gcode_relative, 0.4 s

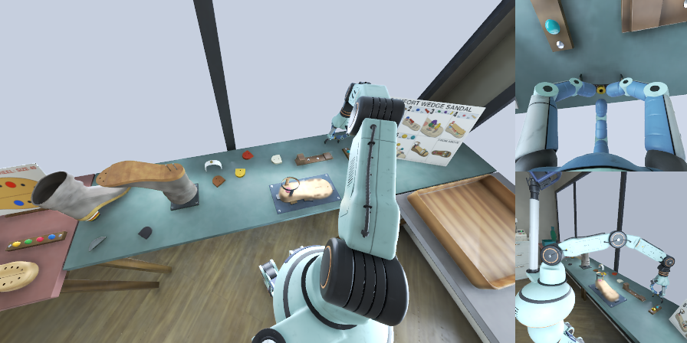R 495 -450 45, 0 0 -100, 75 67 0, 19, tips 0 -18 133, 15 8 132, -15 9 133. Base. Camera 37 183 717, 51 -21 -84, -38 -93 0

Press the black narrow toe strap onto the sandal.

G91 G1 X-0.5 Y0.3 Z-6.4 A0.0 B0.0 C-0.2 S16.9
M100 (thumb) 0.0 2.9 0.4
M100 (index) -1.9 -1.7 -0.2
M100 (middle) 2.1 -1.6 -0.1
